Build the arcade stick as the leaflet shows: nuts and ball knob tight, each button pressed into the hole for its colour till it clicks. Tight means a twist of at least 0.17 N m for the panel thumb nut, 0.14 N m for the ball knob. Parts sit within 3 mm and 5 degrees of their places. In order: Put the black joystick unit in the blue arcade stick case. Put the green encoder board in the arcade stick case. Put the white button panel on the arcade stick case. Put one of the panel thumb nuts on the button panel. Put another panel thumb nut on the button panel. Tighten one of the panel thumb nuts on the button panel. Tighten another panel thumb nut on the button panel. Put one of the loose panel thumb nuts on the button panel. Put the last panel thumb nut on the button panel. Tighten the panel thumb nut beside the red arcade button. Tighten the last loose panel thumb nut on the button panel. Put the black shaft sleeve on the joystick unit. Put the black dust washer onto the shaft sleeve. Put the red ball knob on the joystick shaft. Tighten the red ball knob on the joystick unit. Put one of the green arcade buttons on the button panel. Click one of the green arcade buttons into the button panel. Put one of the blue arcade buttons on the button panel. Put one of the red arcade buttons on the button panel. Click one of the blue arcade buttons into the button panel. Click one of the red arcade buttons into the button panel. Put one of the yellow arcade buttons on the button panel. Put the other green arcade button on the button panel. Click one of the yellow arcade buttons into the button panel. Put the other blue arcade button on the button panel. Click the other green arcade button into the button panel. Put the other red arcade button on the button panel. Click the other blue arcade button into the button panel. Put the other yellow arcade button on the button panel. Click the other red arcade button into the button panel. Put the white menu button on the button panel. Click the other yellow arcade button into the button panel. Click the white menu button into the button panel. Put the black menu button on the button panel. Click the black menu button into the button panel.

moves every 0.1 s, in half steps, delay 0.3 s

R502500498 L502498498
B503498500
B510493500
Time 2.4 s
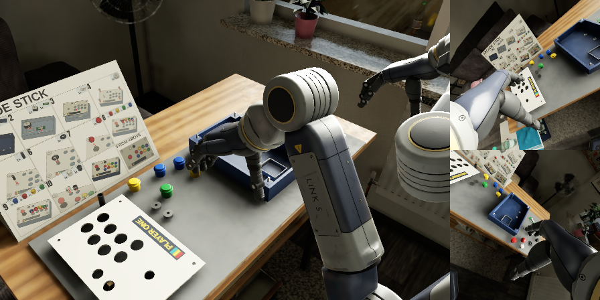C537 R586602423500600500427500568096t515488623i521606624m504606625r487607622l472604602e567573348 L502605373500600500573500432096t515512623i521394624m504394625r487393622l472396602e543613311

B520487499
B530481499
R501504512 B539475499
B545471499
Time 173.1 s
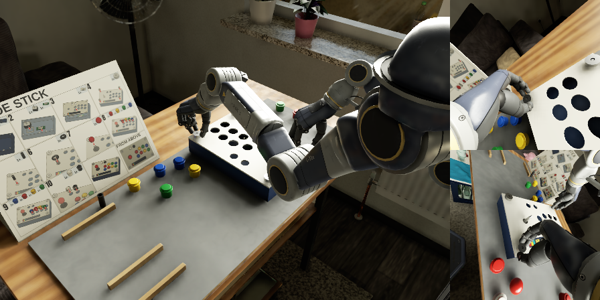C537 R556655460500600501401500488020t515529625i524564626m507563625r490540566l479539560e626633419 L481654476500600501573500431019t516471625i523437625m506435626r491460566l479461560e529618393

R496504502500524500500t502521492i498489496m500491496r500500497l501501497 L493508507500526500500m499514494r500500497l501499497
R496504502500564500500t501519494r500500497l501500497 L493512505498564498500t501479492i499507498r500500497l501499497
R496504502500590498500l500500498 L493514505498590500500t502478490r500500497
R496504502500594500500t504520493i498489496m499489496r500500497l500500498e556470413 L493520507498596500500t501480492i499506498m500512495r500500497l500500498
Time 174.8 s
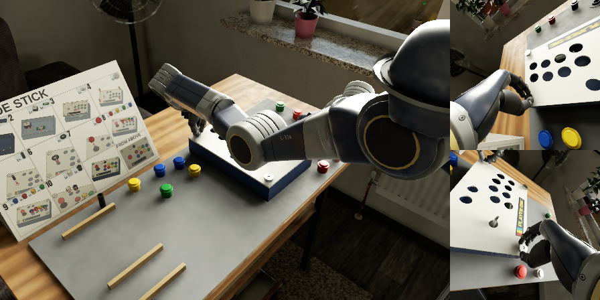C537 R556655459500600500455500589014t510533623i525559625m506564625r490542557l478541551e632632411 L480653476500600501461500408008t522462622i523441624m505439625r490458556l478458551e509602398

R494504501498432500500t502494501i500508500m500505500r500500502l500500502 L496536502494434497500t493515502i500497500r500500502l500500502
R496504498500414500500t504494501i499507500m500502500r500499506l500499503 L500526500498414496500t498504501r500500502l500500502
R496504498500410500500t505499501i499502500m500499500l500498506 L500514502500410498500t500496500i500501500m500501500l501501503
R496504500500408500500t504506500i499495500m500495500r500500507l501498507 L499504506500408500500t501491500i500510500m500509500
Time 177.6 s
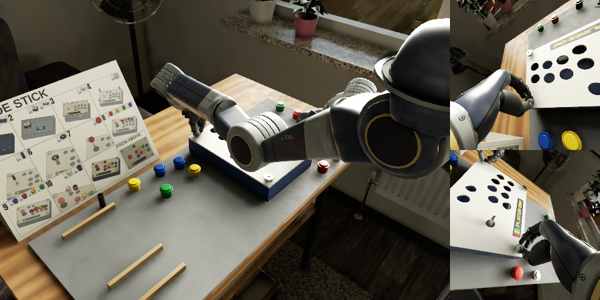C537 R557654461500600501452499588005t508540622i524561626m506559624r490542558l478541553e632632411 L481653477500600501464500407008t520466623i523444624m506441624r490458557l478459552e509603397

R491514493496438498500t506485502 L492538499492440497500t495512501r500500502
R494510497500414498500t505490501 L496528500496416497500t498505501r500500502
R498504500500408500500t500502500i500499500m500499500 L498514502498410498500t500498500i500501500m500501500r500500503
R498502502500408502500t498513500i500495500m500495500 L498504504500408500500t501491500i500505500m500505500
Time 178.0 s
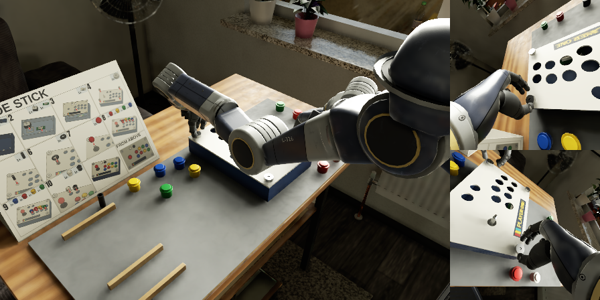C537 R556655461501600499442501581031t515524624i524570625m506570625r490540565l479539559e632632411 L480654477499600500476500403031t515476624i524430625m506430626r490459563l479461559e510605397

R496504502500408502500t498514500 L495504509500408502500t501493500m500505500
R494504503498432502500t499506500i500495500m500495500 L491504509500432502500t500495500i500506500m500506500
R494506501t500504500i500495500m500495500 L491504509500470502500t500495500i500506500m500506500
Rt500501499i500499500m500498500 L493506507t500499500i499501500m500501500
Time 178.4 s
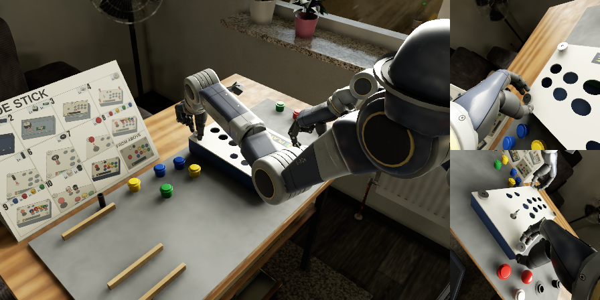C537 R557655461501600501403501526026t516527625i524567625m506567625r490540566l479539559e631632411 L481654476501600500542499409026t515474624i524432626m506432626r490459566l479461559e521617390

R496506498500502500500t501514496i499495498m500496498r500500499l500501499 L495506507500502500500t501490497i499503499m500503498r500500499l500500499
R496506500t502524491i498489496m500492496r500500497l500500498 L495506507500504500500t502479493i498507497m500507496r500500497l500500498
R496504502500504500500t504528489i498486495m500490495l501500497 Lt503471488i498512495m500512494l501500497
R494504503500526500500t504528488i498485495r500500497l501500497 L493506509500526500500i498513495m500512494r500500497
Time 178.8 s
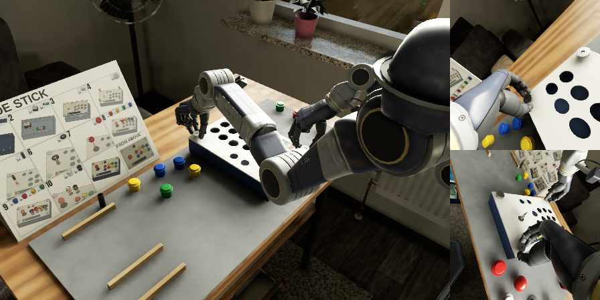C537 R556655461500600500400500505019t515530625i524565626m506563625r490540566l479539559e628633416 L480654476500600500561500421020t515472625i524438626m506437626r490459566l479461559e525618391

R494504501500560500500i498484495m499490496r500500497 L493508509500560500500t503471488i498514495m499513494r500500497l501499497
R494504501500580500500t505525491i498486496m499492497l500500498 L493514511498582500500m499513494
R492504503500586500500t508526490m500490496r500500497l500500498e546472428 L497526506496590498500i499509497r500500497l500500498
R492504503500588500500t510523491m500493496l500500498 L498536504495590495500t501478491m500510496l500500498
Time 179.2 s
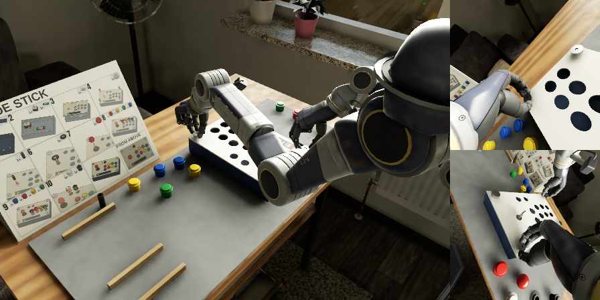C537 R557655460500600501402500520014t513533624i524564625m506561624r490540562l479539556e629633414 L480654476500600500548500412008t515463622i523441624m506439624r490460563l479461556e524618390

R490504503500588500500t511518494i497490497m500496498 L504550500493590491500t499479491i499509497m500509496
R490502501500566502500t507508498i498495499m500499500 L507556495491568489500t496483493i499507498m500505497
R488500499500532504500t501499500i501501500m500503501r500500501l500500501 L509558493491534489500t493496498i500499500m501497499r500500502l500500502
R488500499500510502500t502497500i501503500m500505501 L511558493489514489500t491509501i501491501m501488501r500500504l500501503
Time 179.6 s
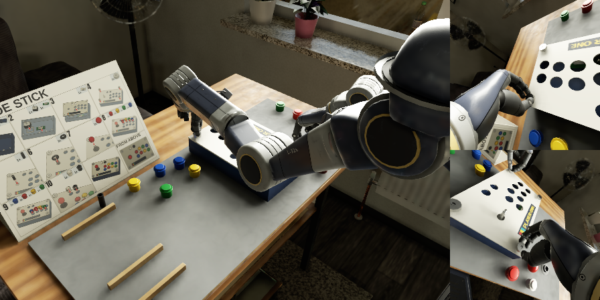C537 R557655461502600500434501575009t508536623i525563625m506557622r491540559l479539553e633631408 L479653476499600500486500401006t523463623i523441624m505443624r490460559l479460554e514611393

Rt503497500i501505500m500505501 L511560491t490513502i502488502m501486503
R490504499500478500500t503496500i500505500m500505501 L500548498491480495500t491515502i502487502m501487504r500500502l500500502
R492504501500440498500t505491501i500507500m500508501r500500502l500500502 L492534503494440497500t493513502i501495501r500500502l500500502e566596444
R496504498500416498500t508491501i499504500m500507501r500501503 L496524502496416497500t497505500i500499500m500499500r500500502
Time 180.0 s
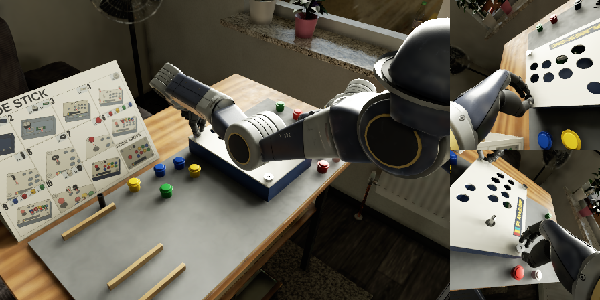C537 R557655461500600500453500588014t506533623i525564625m506560623r491540560l479539554e632631411 L481654476500600500463500407013t520466622i523437624m506439622r490460562l479461556e508602397

R498504500500410500500t510495502i498499500m501503501r499500504l500500505 L496516502498408498500t501496500i500502500m500502500r500500503l500500503
R496504502500408500500t505499501i498493500m501497501r499500505 L498506504500408500500t502491500i500506500m500506500
R496506502500408500500t501500501i499495500 L497504506500408500500t502488500
R494506503498432502500i500495500m500496500 L493504509500434502500t501495500i500506500m500506500
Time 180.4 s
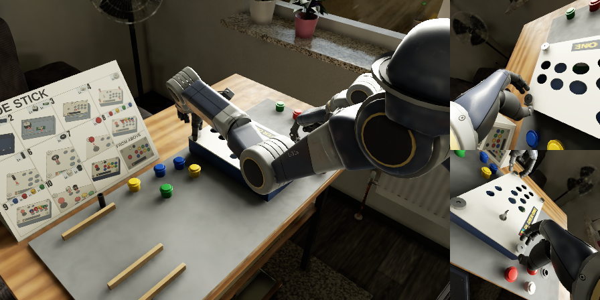C537 R556655460501600500418501558030t512524624i525570625m506568624r491540562l479539556e633631409 L480654476500600499509499400036t513480624i524429626m506429626r490460565l478461558e516613392

R496506502498470502500t499500500i501500500m500495500 L491504511500472502500t500495500i500506500m500506500
R498506500500496500500t500506499i500498500m500499500r500500499 L493506509t501496498i499503499m500502498r500500499l501500499
Rt501516496i499494498m500496498r500500497l500500498 L495506507500502500500t502484495i499506498m499505497r500500497l501500498
R496506500t502526492i498488496m499492495l501500497 L495506507500504500500t503475491i498509496m499509495l501500497
